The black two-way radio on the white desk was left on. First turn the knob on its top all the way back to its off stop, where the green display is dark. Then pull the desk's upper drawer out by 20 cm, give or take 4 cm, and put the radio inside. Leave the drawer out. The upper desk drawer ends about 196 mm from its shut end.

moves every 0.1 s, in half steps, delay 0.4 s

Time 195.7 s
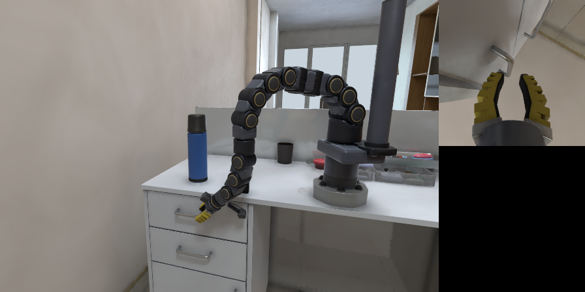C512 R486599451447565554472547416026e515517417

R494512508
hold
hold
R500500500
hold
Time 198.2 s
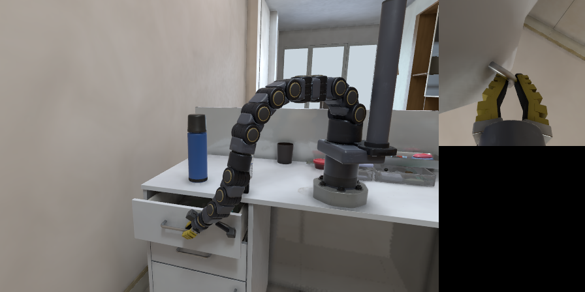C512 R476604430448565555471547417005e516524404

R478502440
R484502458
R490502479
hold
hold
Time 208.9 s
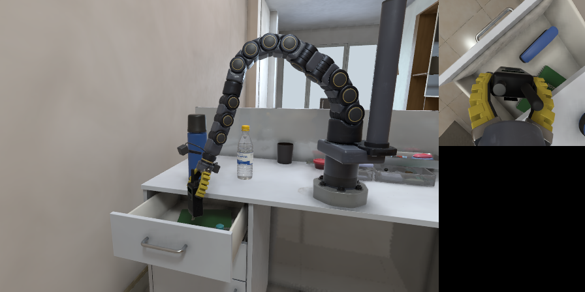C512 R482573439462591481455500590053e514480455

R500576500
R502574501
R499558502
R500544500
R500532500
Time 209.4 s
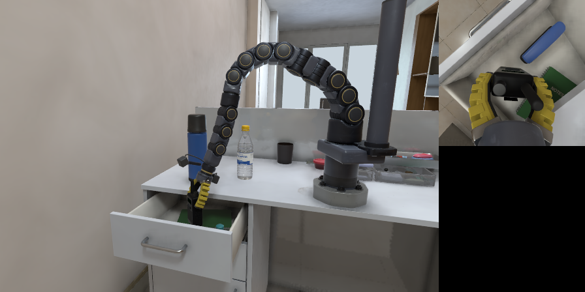C512 R482586439463591481455500589053e510495453

R502524501
R499518502
R497516501
R500510500
hold
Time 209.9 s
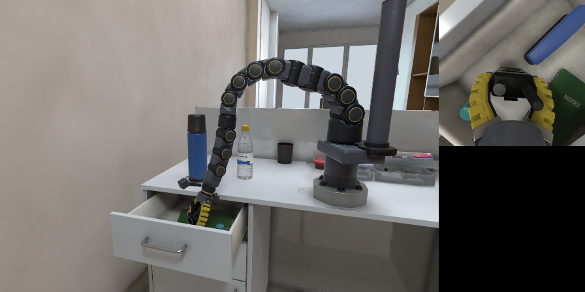C512 R482600440463591481455500589053e508506452

hold
R502504501500500500510
R502504501500500500506
hold
R503502499
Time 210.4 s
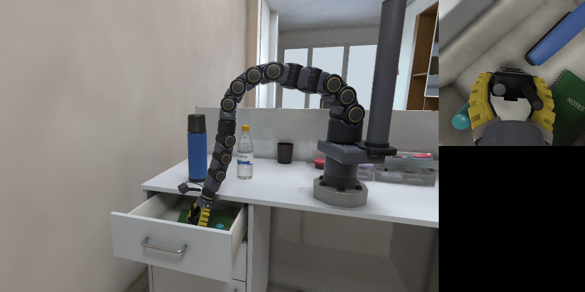C512 R481602440462591481455500589053e508508452

hold
hold
hold
R500482500
R500460500
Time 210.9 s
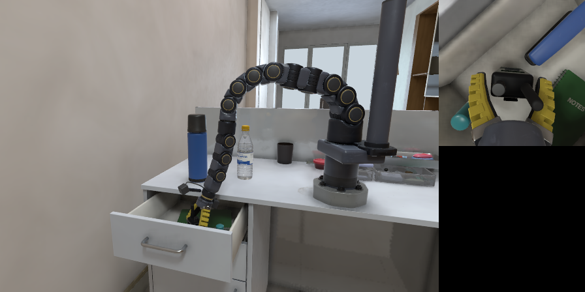C512 R482603440462591481455500589066e508509452

R499432502
R499410502
R502402501
R500404500
R498424499
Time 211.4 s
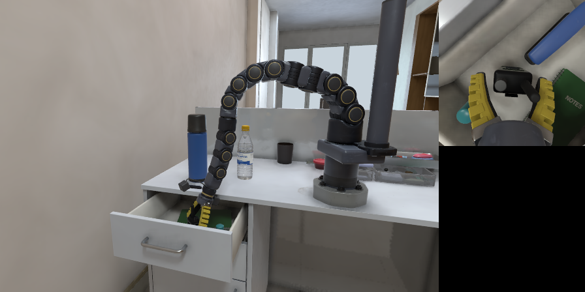C512 R482597440462591481455500589066e509501453

R501452498
R501478498
R500492500
hold
hold
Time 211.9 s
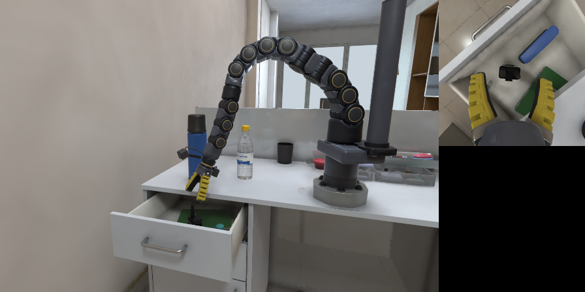C512 R482574440462590481455500590066e514480456

hold
hold
hold
hold
hold
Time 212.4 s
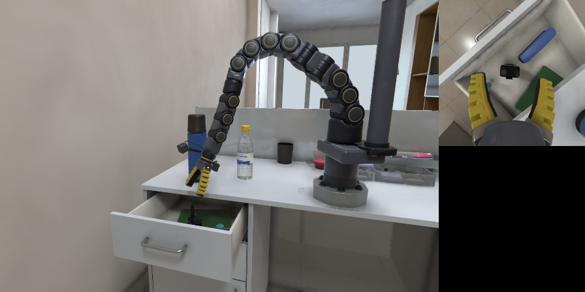C512 R482572440462591481455500589066e515479456

hold
hold
hold
hold
hold
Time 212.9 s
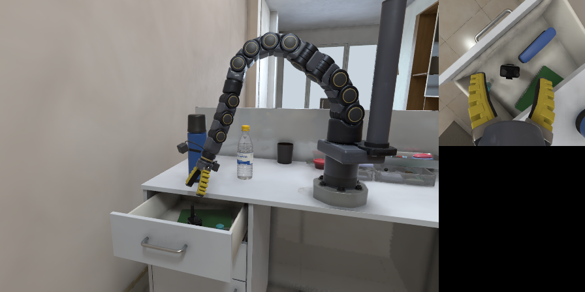C512 R482572440462591481455500589066e515479456

hold
hold
hold
hold
hold
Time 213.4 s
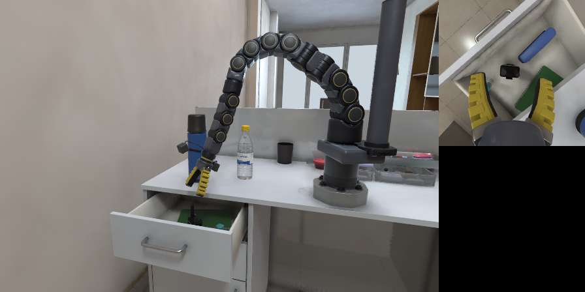C512 R482572440462591481455500589066e515479456

hold
hold
hold
hold
hold
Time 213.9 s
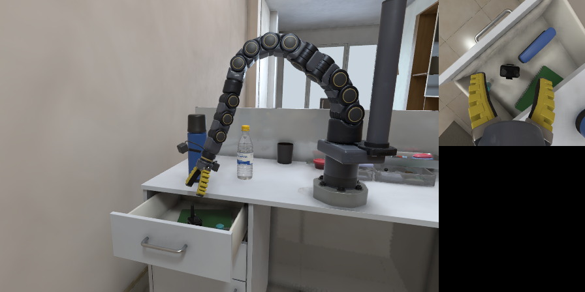C512 R482572440462591481455500589066e515479456

done
